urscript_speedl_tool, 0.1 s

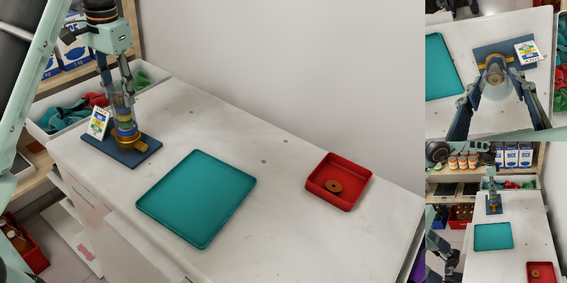R -218 423 655, 1 100 0, -83 1 55, 55. Base. Camera 605, 2 66 75, 100 -3 0

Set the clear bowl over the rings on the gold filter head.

speedl(in_tool([0.003, -0.003, 0.018, 0.00, 0.00, 0.00]), a=5)
rq_move(181)
set_base([0.000, 0.000, 0.00])
